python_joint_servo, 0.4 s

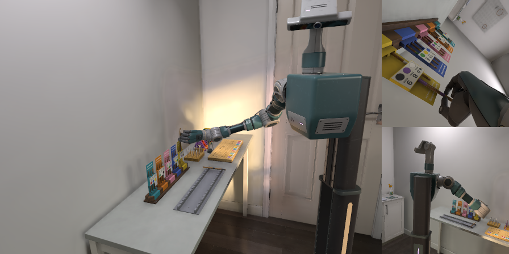R joints -13 56 1 86 13 26 -48, 561 -469 208, 92 -40 6, 39 92 5, 0, tips 18 35 106, 19 54 108, 6 44 69, -10 41 61, -21 40 56. Torso joints 792. Base. Camera 523 851 625, -3 -96 -26, -100 4 -5
arm.servo_j([-0.234, 0.973, 0.015, 1.499, 0.230, 0.459, -0.846])
arm.gripper.move(0.000)
arm.move_thumb(0.018, 0.035, 0.106)
arm.move_index(0.019, 0.054, 0.108)
arm.move_middle(0.006, 0.044, 0.069)
arm.move_ring(-0.010, 0.041, 0.061)
arm.move_little(-0.021, 0.040, 0.056)
torso.move(0.792)
base.move(0.000, 0.000, 0.000)

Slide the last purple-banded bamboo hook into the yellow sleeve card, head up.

arm.servo_j([-0.222, 0.961, 0.000, 1.477, 0.222, 0.474, -0.850])
arm.gripper.move(0.001)
arm.move_thumb(0.018, 0.037, 0.105)
arm.move_index(0.019, 0.053, 0.107)
arm.move_middle(0.006, 0.043, 0.069)
arm.move_ring(-0.010, 0.041, 0.062)
arm.move_little(-0.021, 0.040, 0.057)
